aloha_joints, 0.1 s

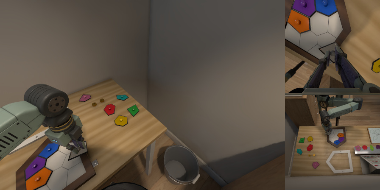R joints -91 101 74 136 73 96 -99, 522 127 77, -1 6 -100, 79 -62 -4, 13. Torso joints 574. Base. Camera 234 -30 531, 70 -27 -66, -36 -93 0
[-1.584, 1.759, 1.284, 2.367, 1.268, 1.679, -1.724, 0.11, 0.574, 0.000, 0.000, 0.000]

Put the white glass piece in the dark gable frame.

[-1.749, 1.772, 1.270, 2.468, 1.241, 1.654, -1.805, 0.06, 0.573, 0.000, 0.000, 0.000]
